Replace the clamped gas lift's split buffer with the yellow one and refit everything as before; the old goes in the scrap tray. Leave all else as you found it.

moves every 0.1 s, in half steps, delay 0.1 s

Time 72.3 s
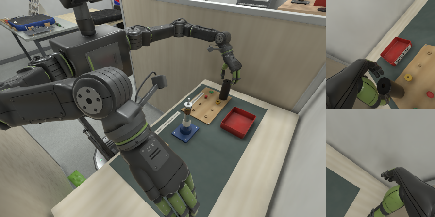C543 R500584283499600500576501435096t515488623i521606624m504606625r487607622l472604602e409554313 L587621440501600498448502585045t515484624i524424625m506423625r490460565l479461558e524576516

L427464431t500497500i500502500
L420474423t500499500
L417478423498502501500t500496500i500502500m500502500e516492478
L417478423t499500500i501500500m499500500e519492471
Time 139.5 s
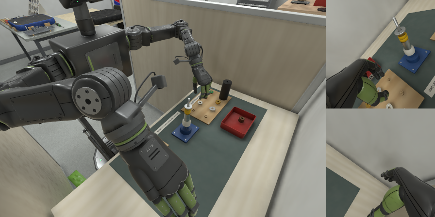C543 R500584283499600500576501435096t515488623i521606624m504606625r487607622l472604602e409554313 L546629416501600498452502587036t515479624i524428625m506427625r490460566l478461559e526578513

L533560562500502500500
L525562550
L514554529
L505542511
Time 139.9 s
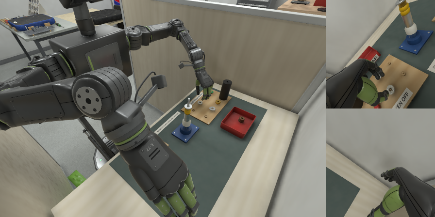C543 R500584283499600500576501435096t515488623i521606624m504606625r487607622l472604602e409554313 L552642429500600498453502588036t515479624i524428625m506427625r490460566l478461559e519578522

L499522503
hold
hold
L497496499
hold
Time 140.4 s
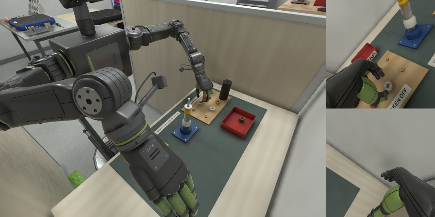C543 R500584283499600500576501435096t515488623i521606624m504606625r487607622l472604602e409554313 L553646430501600498453502588036t515479624i524428625m506427625r490460566l478461559e519579522

hold
hold
L496496498
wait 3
L497516499
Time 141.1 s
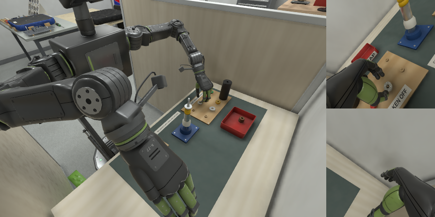C543 R500584283499600500576501435096t515488623i521606624m504606625r487607622l472604602e409554313 L552646429501600498452502588036t515479624i524428625m506427625r490460566l478461559e519579521

L496532500
L496532500
L497520499t500495500i500505500m500506500
L497510499t500499500i500501500m500501500
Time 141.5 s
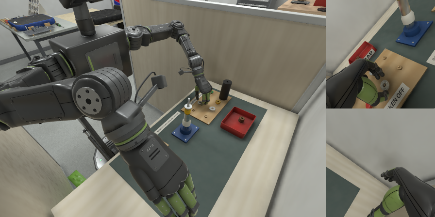C543 R500584283499600500576501435096t515488623i521606624m504606625r487607622l472604602e409554313 L552652429501600498452502588036t515479624i524428625m506427625r490460566l478461559e520580520

L497504499t501495500i500502500m500502500r500500499l501500499
Lt500492500i500505500m500505500r499500500l501500500
Li500505500m500505500
Lt500497500i500505500m500505500r500500501
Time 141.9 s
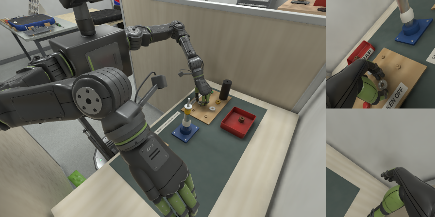C543 R500584283499600500576501435096t515488623i521606624m504606625r487607622l472604602e409554313 L552653429501600498453502588025t515472624i524432625m506432625r490460566l479461559e520581520

Lt500503500i500505500m500499500
L498494501t500498499i500501500m500502499
L498484501t500492498i499502499m500504498r500500497l500500498
L497466499t501490498
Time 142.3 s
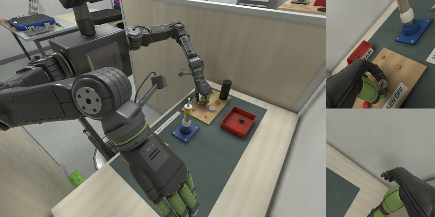C543 R500584283499600500576501435096t515488623i521606624m504606625r487607622l472604602e409554313 L552653429501600498452502588023t515473624i524436625m506433625r490460566l479461559e520580520

L494444494t500494499l500500497
L490428485r500500497
L481420467r500500497l501500498
L471414447l501499498
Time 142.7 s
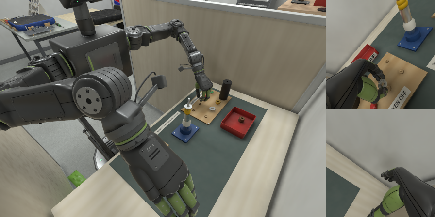C543 R500584283499600500576501435096t515488623i521606624m504606625r487607622l472604602e409554313 L551641427501600498452502588021t515471624i523436625m506433625r490460562l479461556e520578521

L464412437500498500500r500500497l500499498e532490458
L463412436e537484450
L464412437500496500500r500499498l500500498
L463412438r500499498l500499498
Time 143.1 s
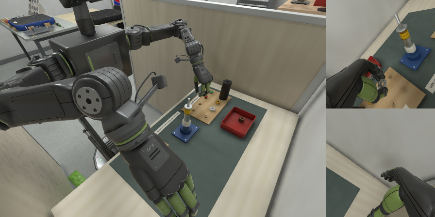C543 R500584282499600500576501435096t515488623i521606624m504606625r487607622l472604602e409554313 L545625415501600498451502587021t515471624i523436625m506433625r490460560l479460554e525577514

L463412438500498500500
L464414437500498500500t499495499r499499499
L462416434500498500500
L460422431500498500500
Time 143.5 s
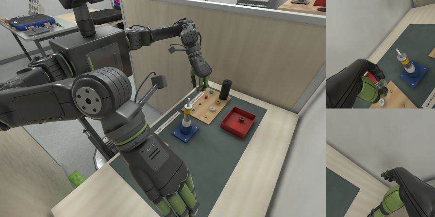C543 R500584283499600500576501435096t515488623i521606624m504606625r487607622l472604602e409554313 L537604400501600498450502586021t515471624i523436625m506433625r490459558l478459552e534570494

L456442424
L454466420e512468404
L462488434
L474500455
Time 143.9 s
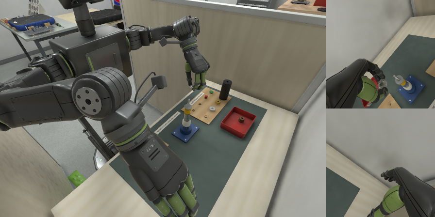C543 R500584282499600500576501435096t515488623i521606624m504606625r487607622l472604602e409554313 L528594384501600498449502586021t515471624i523436625m506433625r490458558l478459552e537564475

L486502478
hold
L499498503
hold
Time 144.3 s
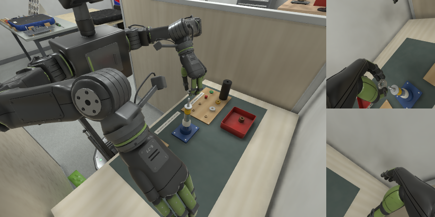C543 R500584282499600500576501435096t515488623i521606624m504606625r487607622l472604602e409554313 L526594379501600498449502586021t515471624i523436625m506433625r490458558l478459552e537564472

hold
hold
L499500503
hold
hold
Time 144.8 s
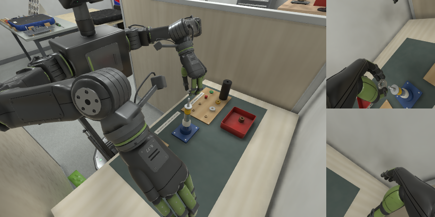C543 R500584282499600500576501435096t515488623i521606624m504606625r487607622l472604602e409554313 L526594379501600498449502586021t515471624i523436625m506433625r490458558l478459552e537564472

hold
L497516502
L497532502
L498536501
L498532501
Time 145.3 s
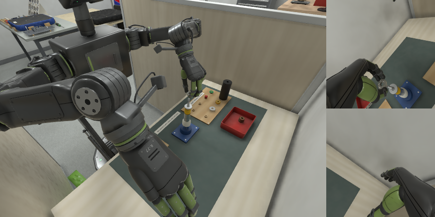C543 R500584282499600500576501435096t515488623i521606624m504606625r487607622l472604602e409554313 L526599379501600498449502586021t515471624i523436625m506433625r490458558l478459552e538567473

L498530501
L498534501
L498538501
L498540501
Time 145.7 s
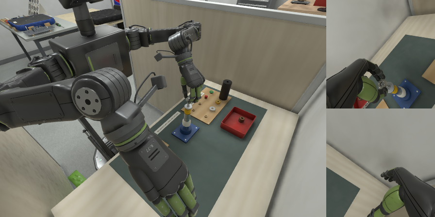C543 R500584282499600500576501435096t515488623i521606624m504606625r487607622l472604602e409554313 L526607379501600498449502586021t515471624i523436625m506433625r490458558l478459552e538571473

L499530503
L498522504t500493498i501501500
Lr500499499
L500502500
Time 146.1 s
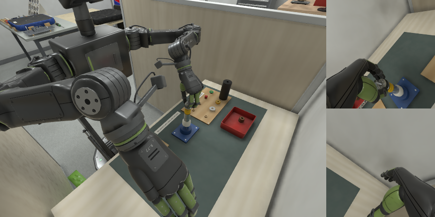C543 R500584282499600500576501435096t515488623i521606624m504606625r487607622l472604602e409554313 L525613379501600498449502586021t515471624i524436625m506434625r490458558l478459552e538573474

Lm500504499l500500499
Lt500492498
Lt500494499i499501500m500503500
Lt500498500m500501500
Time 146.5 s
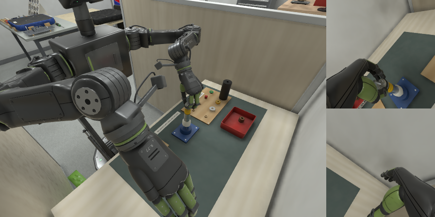C543 R500584282499600500576501435096t515488623i521606624m504606625r487607622l472604602e409554313 L525613379501600498449502586020t515471624i524437625m506434625r490458557l478459551e538574473

L499496503t500501500i500499500m500499500l500500501
Lt500503500i501496500m500496500
L498492501t500505500i501494500m500494500
L498474501m500496500
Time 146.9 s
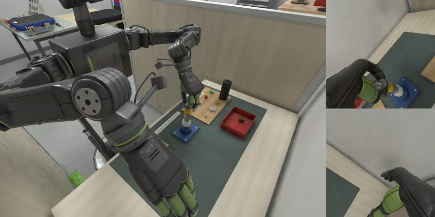C543 R500584282499600500576501435096t515488623i521606624m504606625r487607622l472604602e409554313 L526613379501600498449502586025t515474624i524435625m506432625r490458557l478459552e538573474

L502458503t500505500i500495500m500497500r500501502l501500501e498472497
L518458517t500504500i500495500m500498500r500500503l501501503e497474518
L536476534i499496500r500501504l500500503e496492538
L549510547l501502505
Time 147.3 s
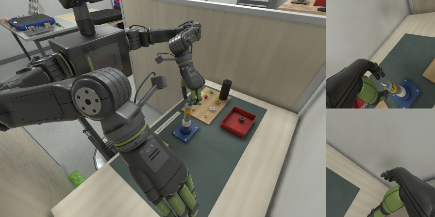C543 R500584282499600500576501435096t515488623i521606624m504606625r487607622l472604602e409554313 L528606381501600498449502586036t515479624i524428625m506427625r490458559l478459554e537569478

L558540553500502500500m500499500r500500502
L562556555r500500502l500501502
L562556555500502500500r500500502l500500502
L561556554r500500502
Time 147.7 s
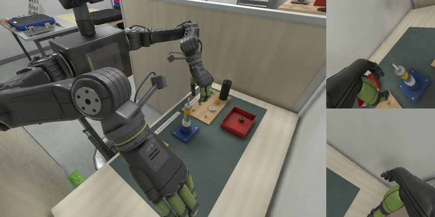C543 R500584283499600500576501435096t515488623i521606624m504606625r487607622l472604602e409554313 L541614392501600498450502586038t515480624i524427625m506426625r490458562l478461558e535575492

L561556554499502498500r500500502
L559556555499504498500r500500502
L559554555
L561554554500502500500r500501501e484508534
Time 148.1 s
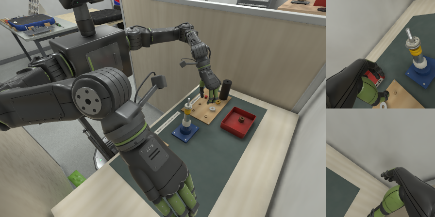C543 R500584282499600500576501435096t515488623i521606624m504606625r487607622l472604602e409554313 L554627404501600498452502588038t515480624i524427625m506426625r490459565l478461559e531579503

L560556552r500501501e487504528
L550560544
L537564536
L521554522
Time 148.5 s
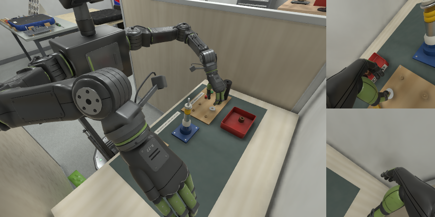C543 R500584283499600500576501435096t515488623i521606624m504606625r487607622l472604602e409554313 L565638414501600498452502588038t515480624i524427625m506426625r490460566l478461559e529580507

L508540509
L500520500
hold
hold
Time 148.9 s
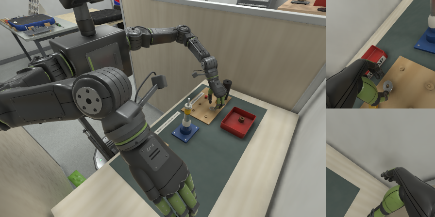C543 R500584283499600500576501435096t515488623i521606624m504606625r487607622l472604602e409554313 L568647417501600498452502588038t515480624i524427625m506426625r490460566l478461559e528583507

L496496500500502500500
hold
hold
hold
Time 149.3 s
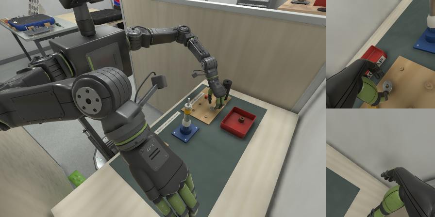C543 R500584283499600500576501435096t515488623i521606624m504606625r487607622l472604602e409554313 L568647417501600498453502588038t515480624i524427625m506426625r490460566l478461559e528583507

hold
hold
L497496499
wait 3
L497516499
L496532500
L495532503
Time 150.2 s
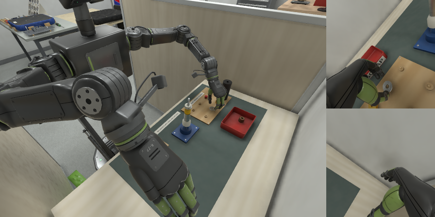C543 R500584283499600500576501435096t515488623i521606624m504606625r487607622l472604602e409554313 L568648416501600498453502588038t515480624i524427625m506426625r490460566l478461559e528583507

L498518501t500495500i500505500m500505500
L498510501i500509500
Lt500495500i500504500m500505500
Lt500496500i500504500m500505500
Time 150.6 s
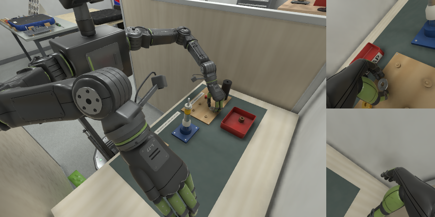C543 R500584283499600500576501435096t515488623i521606624m504606625r487607622l472604602e409554313 L567654417501600498453502588029t515476624i524432625m506430625r490460566l478461559e529585506

Lt500501500i500499500m500505500
Lt500497499i500502500m500501499
Lt500492498i500503499m500502498r500500498l501500498
Lr500500497
